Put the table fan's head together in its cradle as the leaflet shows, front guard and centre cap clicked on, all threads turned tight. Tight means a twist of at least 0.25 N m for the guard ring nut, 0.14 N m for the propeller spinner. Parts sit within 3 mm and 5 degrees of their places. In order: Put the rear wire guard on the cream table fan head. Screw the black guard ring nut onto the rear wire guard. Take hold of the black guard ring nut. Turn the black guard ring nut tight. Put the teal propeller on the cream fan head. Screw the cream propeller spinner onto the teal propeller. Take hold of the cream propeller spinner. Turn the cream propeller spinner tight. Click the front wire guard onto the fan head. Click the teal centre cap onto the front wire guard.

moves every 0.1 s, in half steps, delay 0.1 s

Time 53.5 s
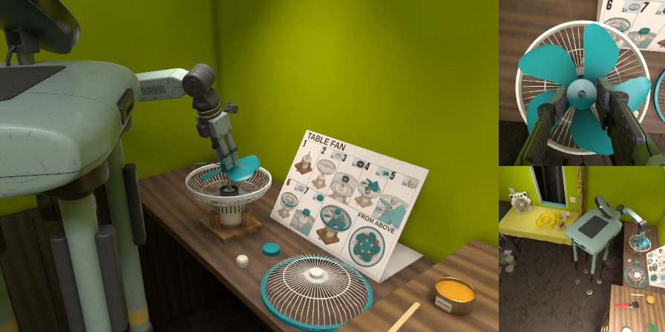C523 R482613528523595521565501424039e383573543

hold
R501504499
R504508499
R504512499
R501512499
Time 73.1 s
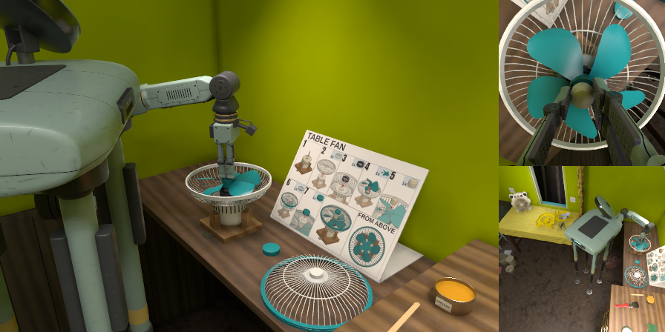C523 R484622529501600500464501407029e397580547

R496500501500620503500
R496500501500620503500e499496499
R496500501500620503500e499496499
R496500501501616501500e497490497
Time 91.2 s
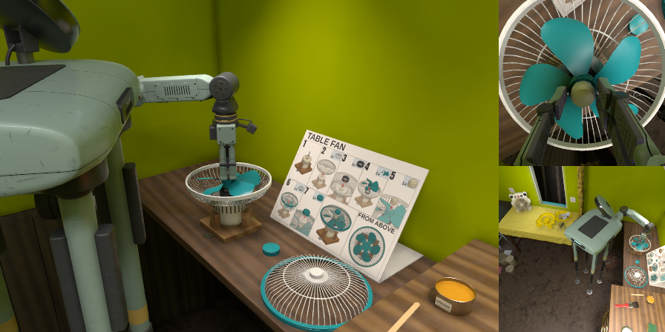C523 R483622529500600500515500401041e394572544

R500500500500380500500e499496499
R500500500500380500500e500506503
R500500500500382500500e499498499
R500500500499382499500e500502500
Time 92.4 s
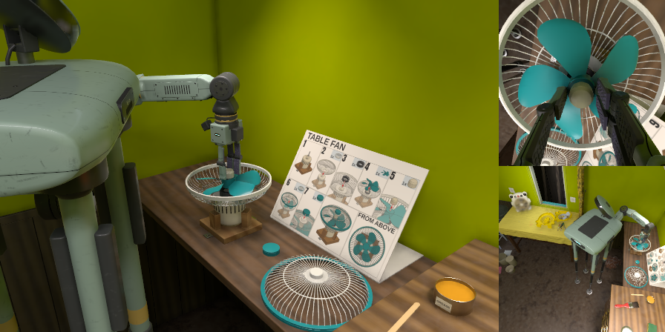C523 R483622529500600500553500585041e394570543

hold
hold
R499500501500502500460
R497500500
hold
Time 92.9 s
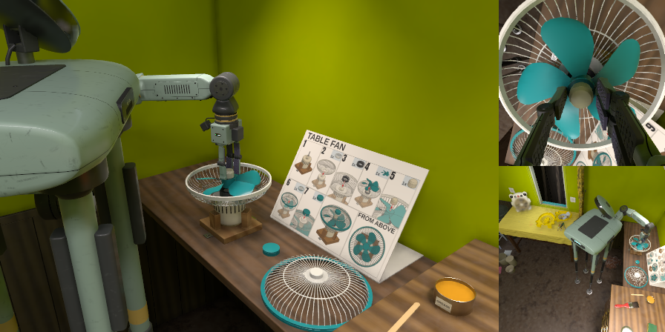C523 R483622529500600500552500586039e394570543

R500500500500504500500
R500498500500522500500
R500498500500546500500
R500500500500578500500e506532513
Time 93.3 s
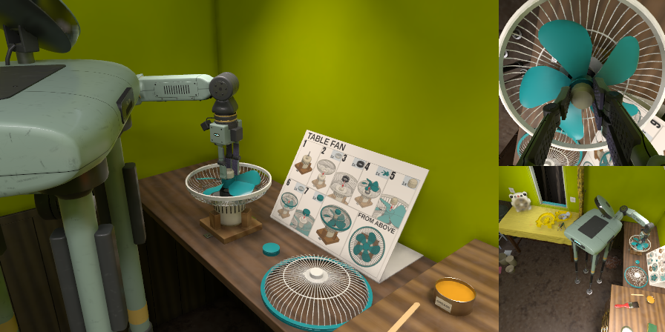C523 R483622529500600500561500579029e394570543

R500500500500604500500
R501500499500616500500
R501500499500616500500e511544515
R499500499500616500500e504522507
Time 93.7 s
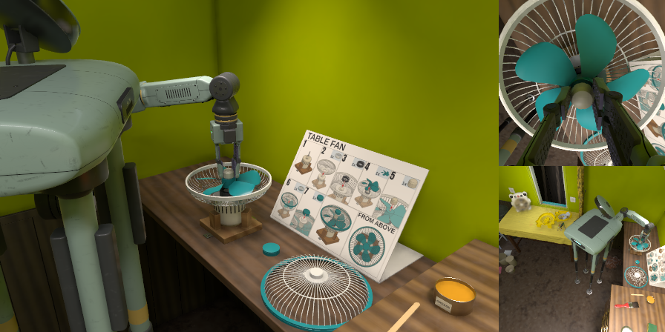C523 R483622529500600500599500516029e396577546

R499500499500618500500e499504501
R499500499500618500500e496494498
R497500497500616500500e497500500
R497500497499618501500e497500500
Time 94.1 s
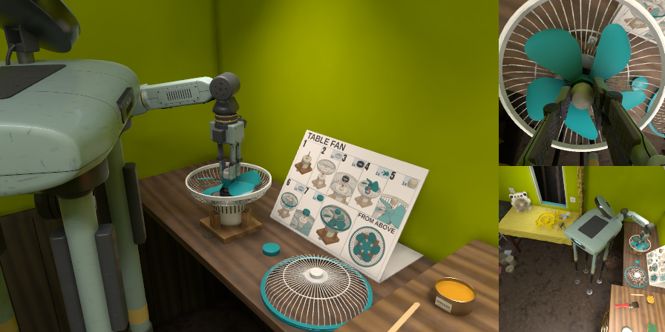C523 R484622529500600501577500436029e397580547

R496500498499618501500e497500500
R496500498499616501500
R496500498499616501500e497498500
R494500500499618501500
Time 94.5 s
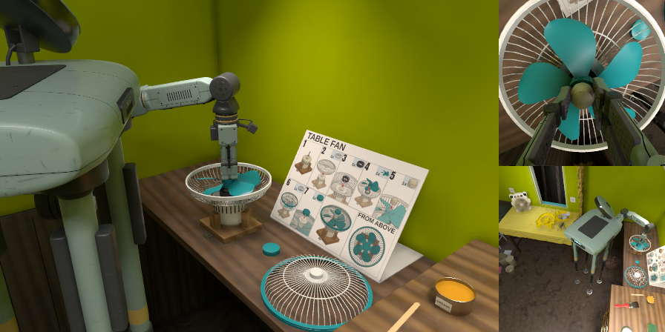C523 R484623529501600500500500400029e397581547

R494500500500616500500e496494498
R496500501501616501500
R494500503501614501500e499496499
R494500503500600503500e497490497
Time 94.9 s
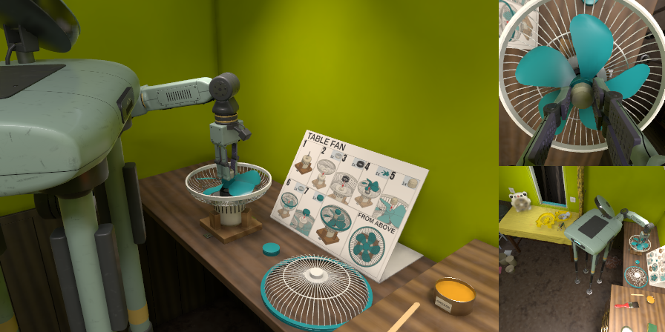C523 R484623529501600500424501435029e397581547

R494500503501582501500
R496500504501564501500
R496498504501548501500e500494497
R496498504501536501500e493476493
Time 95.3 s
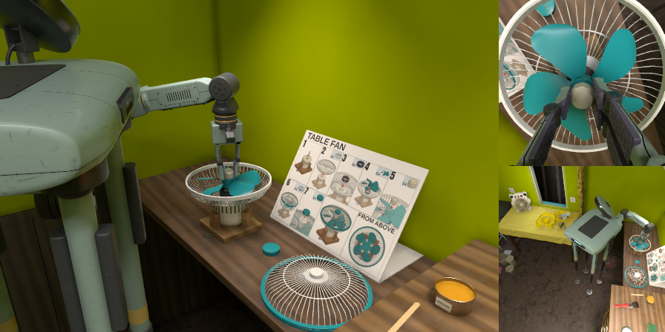C523 R484623529501600500401501486029e397582547

R496498504501524501500
R497498503501514501500
hold
hold
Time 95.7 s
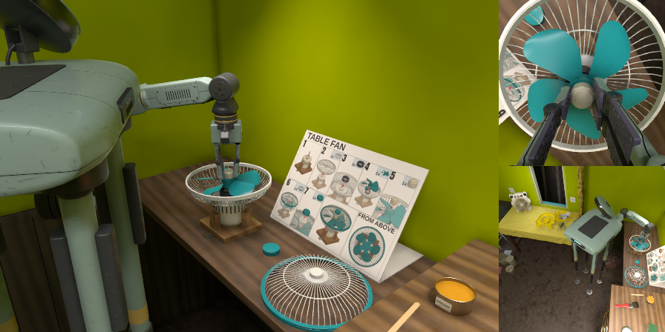C523 R484623529501600500400501501029e396580546

R500500500500500500500
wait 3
R499500501500500500523
R497498503501500501500
R497498503
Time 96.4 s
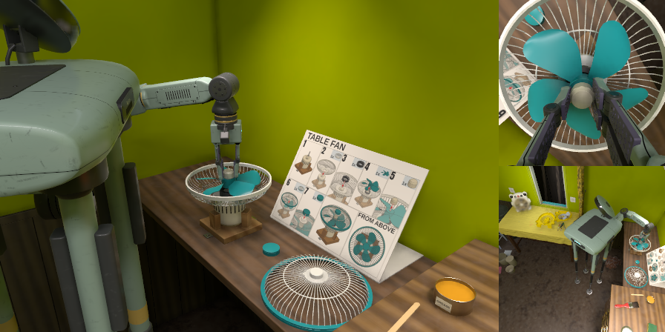C523 R483623529501600500400501501030e396580547

R500496500
R502476496500498500500
R509456486499492499500
R528460453499478496500
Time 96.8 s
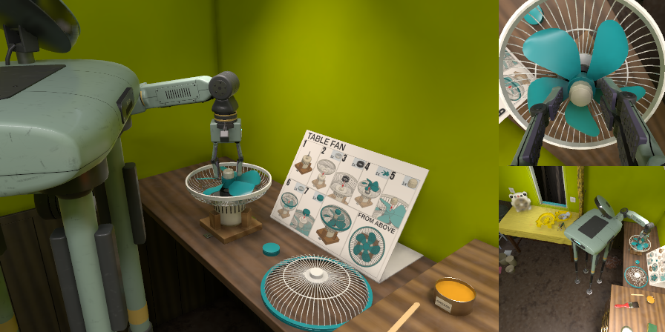C523 R483621529500600500400500501052e396578546

R548480419499464493500
R560500402498452489500
R562512398495444486500e560490489
R560520400492438485500e567510493
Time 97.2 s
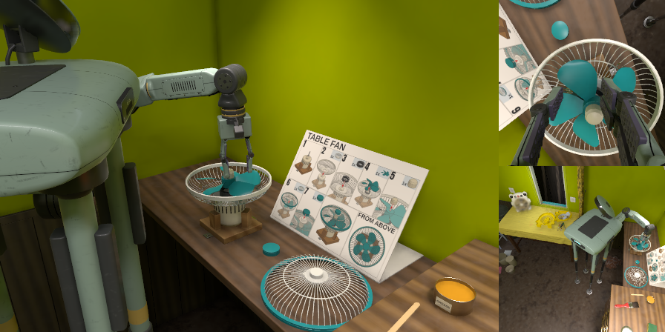C523 R492615514506600500403506476052e405571543

R560524400489436485500e574528495
R562526401488434484500e571520489
R560530400487432482500e572508481
R559530401485432484500e576516480
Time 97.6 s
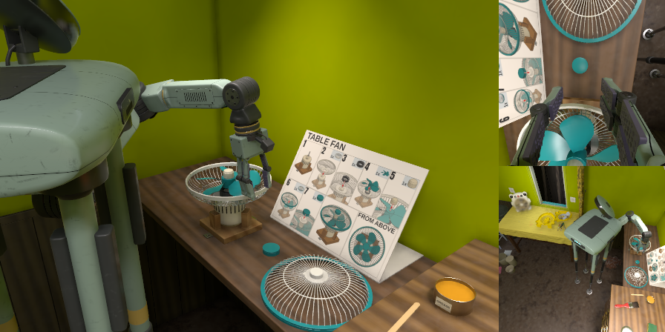C523 R506620493516599499425512435052e420574541

R559532401484434485500e579518474
R562534401481438485500
R558534407482446486500
R552530412484456488500
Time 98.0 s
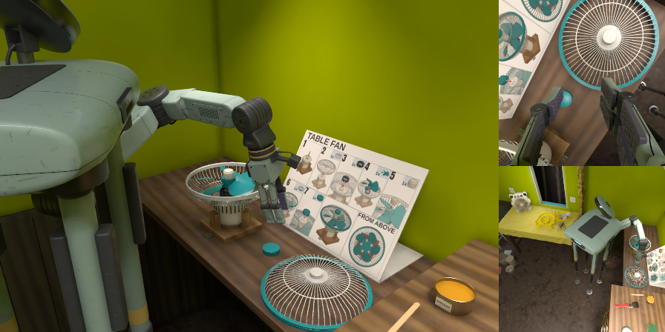C523 R519627472527596499466509407052e437576535

R545526427489468491500
R535522444492478494500
R526516460493486495500
R514510479496492496500
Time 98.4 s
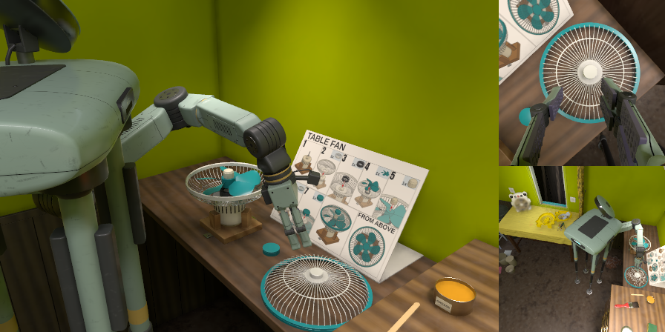C523 R528632456533594499491502400052e450575526

hold
R500500500
hold
R501502499500500503500
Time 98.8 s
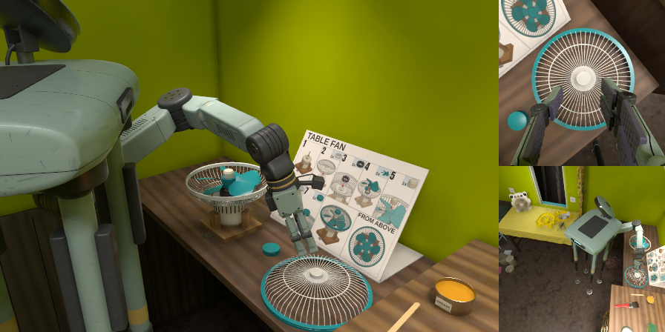C523 R530634453535594499495500400052e452575525

R510512499501500510500
R520524498501500518500
R524530497502502526500
R523530495503502530500
